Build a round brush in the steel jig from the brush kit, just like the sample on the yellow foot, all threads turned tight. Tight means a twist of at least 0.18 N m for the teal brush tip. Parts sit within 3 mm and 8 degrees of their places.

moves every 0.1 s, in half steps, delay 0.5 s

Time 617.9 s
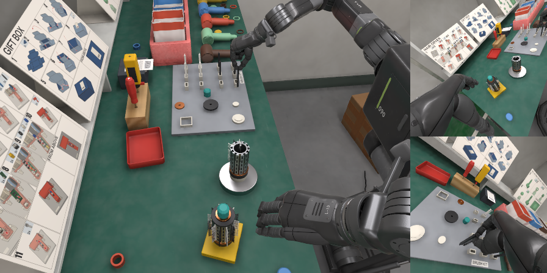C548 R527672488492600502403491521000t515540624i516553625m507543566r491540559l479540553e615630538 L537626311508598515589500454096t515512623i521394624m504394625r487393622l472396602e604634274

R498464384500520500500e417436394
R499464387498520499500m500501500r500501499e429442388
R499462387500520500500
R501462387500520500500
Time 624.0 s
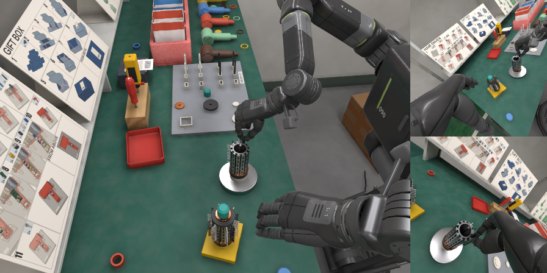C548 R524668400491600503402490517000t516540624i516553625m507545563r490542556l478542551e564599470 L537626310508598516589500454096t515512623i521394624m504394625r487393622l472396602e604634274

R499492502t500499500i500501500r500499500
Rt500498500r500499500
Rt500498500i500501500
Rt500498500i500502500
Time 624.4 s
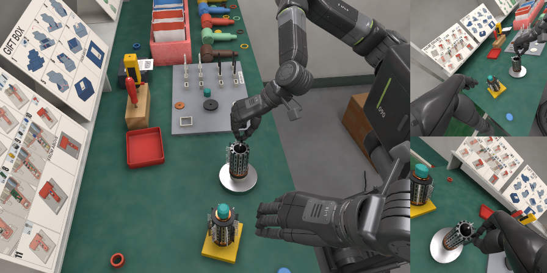C548 R522668401490600500401490491000t516540624i516553625m507545563r490542556l478542551e565601479 L537626310508598516589500454096t515512623i521394624m504394625r487393622l472396602e604634274

Rt500495500i499506500m500499502r500500501l500499501
Rt500495500i499506500m500500502r500498503
Ri499505500m500499504r500499506l501498505
Rt499498500m500497505l500499503
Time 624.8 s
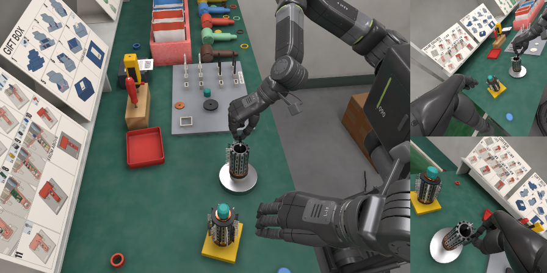C548 R521667401490600499402490480000t516538624i516555626m507545563r490542556l478542551e566601482 L537626310508598516589500454096t515512623i521394624m504394625r487393622l472396602e605633274

R502488504m500498505r500500503l501498504
R502472504i500501500m500500503r500500502l501498503
R499464519t500499500m500500502r500500502l501499503
R491472546500502500500m500500502r500500502
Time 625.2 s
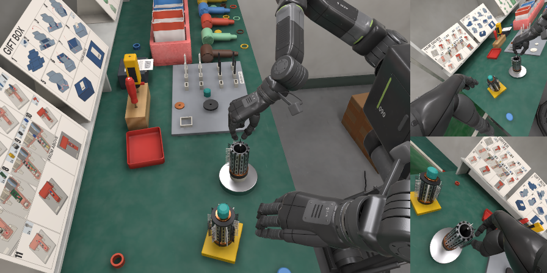C548 R521667401490600499402490480004t516533624i516560625m507545565r490540558l478541552e566601482 L537626310508598516589500454096t515512623i521394624m504394625r487393622l472396602e605633274

R485486578500504500500m500500502r500500502
R479500603498508499500m499500502r500500502l500501501
R475508615498508499500m499501502
R473510617500508500500e539522578
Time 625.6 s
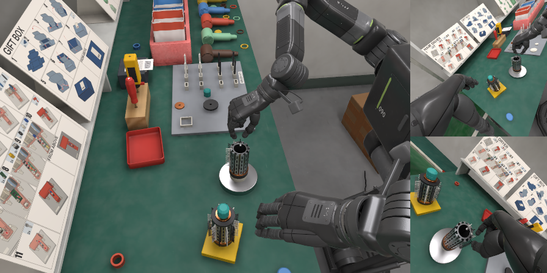C548 R521664401490600499402490480006t515532624i515562625m507543570r490540563l479538557e567600483 L537626310508598516589500454096t515512623i521394624m504394625r487393622l472396602e605633274

R473510617500508500500m500501501l500500501e544522575
R475508615500508500500e545524570
R475508618500508500500
R475508618500508500500
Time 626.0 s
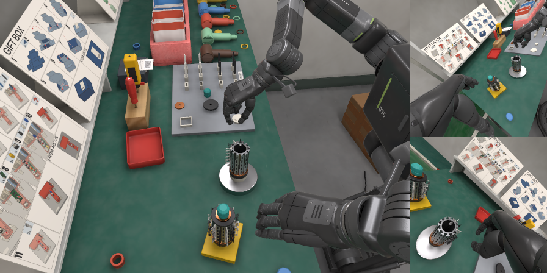C548 R518662414490600499402490483006t515531624i515562625m507543573r490540565l479539559e571602494 L537626310508598516589500454096t515512623i521394624m504394625r487393622l472396602e604633274

R474512620500510500500
R472512619501510498500
R473510617501508498500
R473508617500508500500e542526538
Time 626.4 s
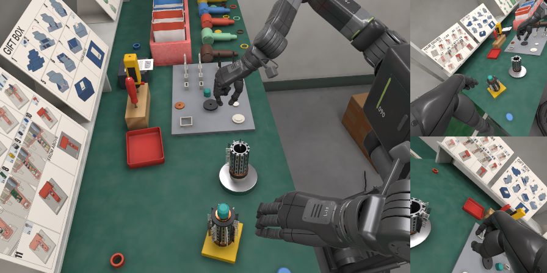C548 R512664436491600499401491488007t515531624i516563625m506544574r490540566l479539560e579607509 L537626310508598516589500454096t515512623i521394624m504394625r487393622l472396602e604634274

R473508617500508500500e536524532
R473508617502508501500e531522525
R473510617502510501500e525522521
R475510615500510500500e523518517
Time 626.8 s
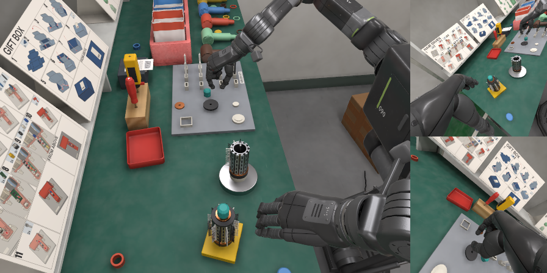C548 R506667460491600499401491494007t515531624i516563625m506544574r490540566l479539560e588613521 L537626310508598516589500454096t515512623i521394624m504394625r487393622l472396602e605633274

R475510615500508500500e518516513
R473510617500508500500e508516509
R476514607502508501500e504514505
R481520590500508500500
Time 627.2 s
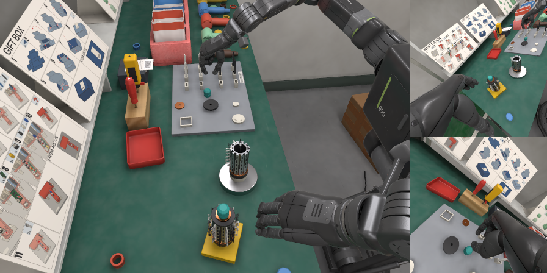C548 R501669482492600500400492499007t515531624i516563625m506544574r490540566l479539560e595619527 L537626310508598516589500454096t515512623i521394624m504394625r487393622l472396602e605633274

R488528561500506500500
R494532528
R499526504
R503512500
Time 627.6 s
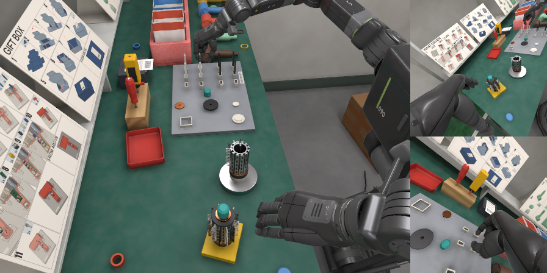C548 R495671505492600500400492505007t515531624i516563625m506544574r490540566l479539560e598622530 L537626311508598516589500454096t515512623i521394624m504394625r487393622l472396602e604634274

hold
R503498500
hold
hold
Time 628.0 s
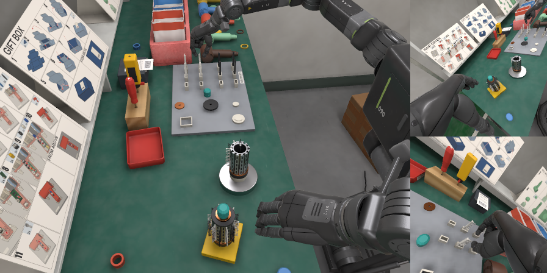C548 R492677519492600500401492509007t515531624i516563625m506544574r490540566l479539560e597625530 L537626311508598515589500454096t515512623i521394624m504394625r487393622l472396602e604634274

hold
R500498497
hold
hold
hold
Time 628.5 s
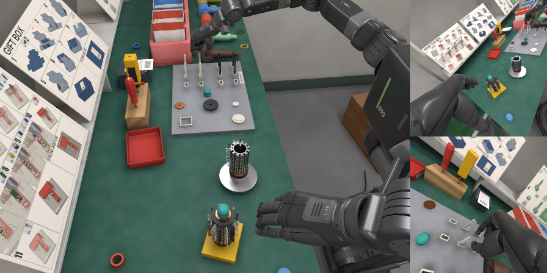C548 R492679519492600501401492509007t515531624i516563625m506544574r490540566l479539560e597625530 L537626311508598516589500454096t515512623i521394624m504394625r487393622l472396602e604634274

R503508500
R503518500500500503500t500503500i500497500
R503524500t500505500i500495500
R501522498i500495500
R501514498t500504500i501495500
Rt500504500i501495500
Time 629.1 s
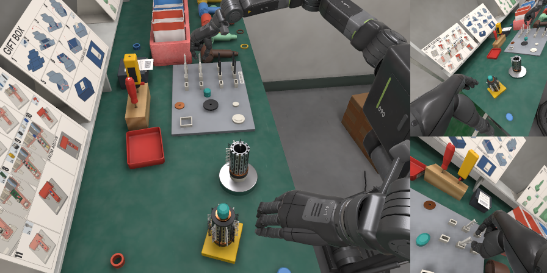C548 R492679518492600501401492509007t515531624i516563625m506544574r490540566l479539560e597625530 L537626311508598516589500454096t515512623i521394624m504394625r487393622l472396602e604634274

Rt500504500i501494500
Rt500504500
R503498500t500502499i500497499
R503492500t501507497i501493497m500500499r500500499l500500499
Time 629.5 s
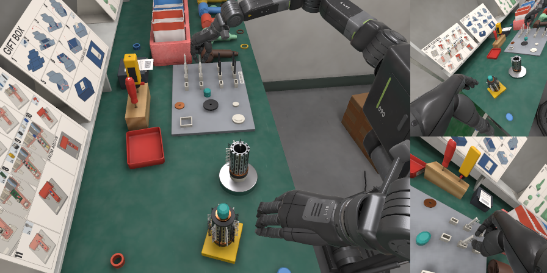C548 R492683518491600501401491509001t515535624i516558626m506544574r490540566l479539560e597627530 L537626311508598516589500454096t515512623i521394624m504394625r487393622l472396602e604634274

R503478500t501512495i502489495m500500497r500500497l501500497
R502464497500502500500t502515494i502490495
R506460489i502492496m500500497r500500497l501500497
R511462468500506500500t501514495i501492496m500500497r500500497l500500497
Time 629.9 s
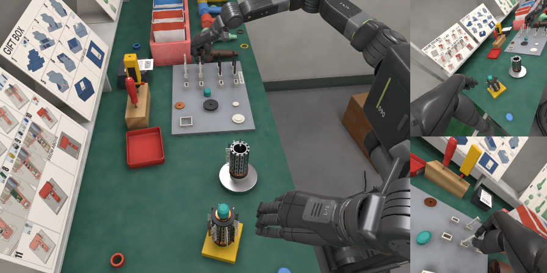C548 R492684518491600501401491509000t515538625i517554626m506544574r490540566l479539560e597627530 L537626311508598516589500454096t515512623i521394624m504394625r487393622l472396602e604634274

R518466439500510500500i501492496m500500497
R525468412500514500500t502514495i501492496m500500497r500500497l500500498e496472492
R530468395500516500500i501493496m500500497r500500497l500501498
R533466388500518500500
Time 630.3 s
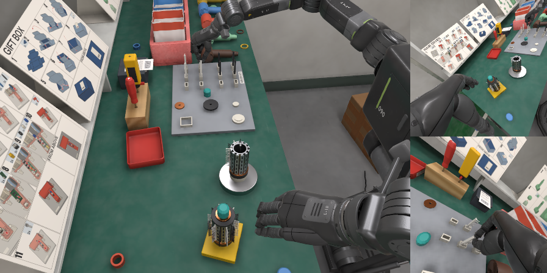C548 R492681518491600501401491510000t515537624i517550625m506544572r490540564l479539557e597626530 L537626311508598516589500454096t515512623i521394624m504394625r487393622l472396602e604634274

R534468386501518498500t502515495i501491496m500500497r500501498l500501498
R533466385500518500500
R533466385500520500500t502511496i502488495m500501497r499501498l500501499e458454456
R534468386498520499500e453448446
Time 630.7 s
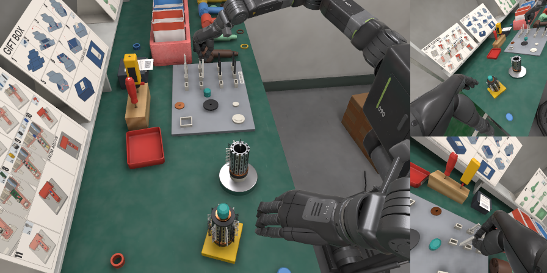C548 R495674508491600501402491516000t515537624i517550625m506544568r491540560l479539554e597623530 L537626311508598515589500454096t515512623i521394624m504394625r487393622l472396602e604634274

R534468386500518497500
R533468388498518499500r500502499l500501499
R533468385500518500500
R534468386500518500500
